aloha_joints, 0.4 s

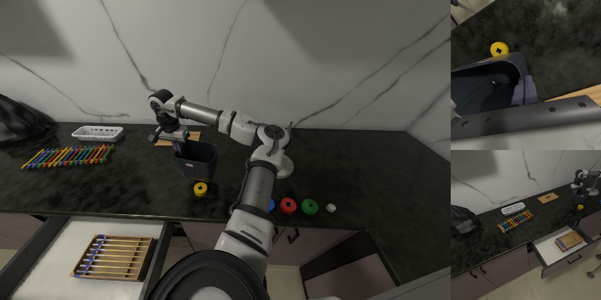R joints 42 97 -82 98 -83 100 -96, 745 59 1041, -1 -5 -100, 46 89 -5, 2. Torso joints 682. Base. Head -14 43. Camera 246 -19 1480, 71 -17 -68, -24 -97 0
[0.729, 1.695, -1.426, 1.711, -1.440, 1.745, -1.671, 0.02, 0.682, 0.000, 0.000, 0.000, -0.239, 0.748]

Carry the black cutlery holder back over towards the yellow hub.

[0.729, 1.698, -1.424, 1.714, -1.437, 1.749, -1.666, 0.00, 0.682, 0.078, -0.025, 0.002, -0.239, 0.749]
